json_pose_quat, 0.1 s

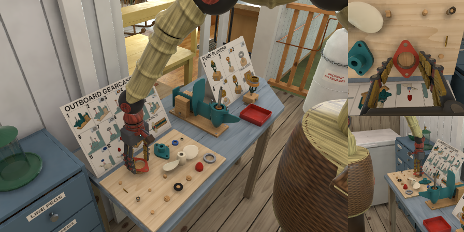R 556 391 51, 0 0 -100, -25 97 0, 63. Base. Camera -74 652 764, 67 -45 -60, -56 -83 0
{"arm": {"position": [0.556, 0.391, 0.051], "rotation": [0.001, -0.125, 0.992, 0.000], "gripper": 0.063}, "base": [0.000, 0.000, 0.000]}

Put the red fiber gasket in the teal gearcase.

{"arm": {"position": [0.558, 0.362, 0.084], "rotation": [-0.001, -0.124, 0.992, -0.001], "gripper": 0.060}}
